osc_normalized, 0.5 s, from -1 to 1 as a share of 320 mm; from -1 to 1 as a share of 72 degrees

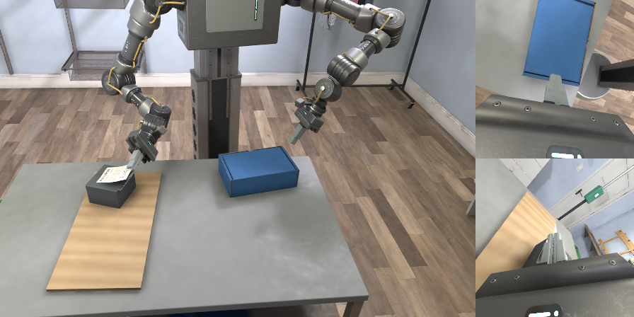R 430 -434 128, 86 -48 -16, -8 -45 89, 0. L 455 119 149, -2 -50 -87, -100 4 0, 0. Base. Camera 1484 -459 876, -77 28 -57, 32 95 4

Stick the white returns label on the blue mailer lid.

[-0.025, 0.020, 0.186, -0.005, -0.005, 0.074, 1.00, 0.000, 0.000, 0.000, 0.000, 0.000, 0.000, 1.00, 0.000, 0.000, 0.000]
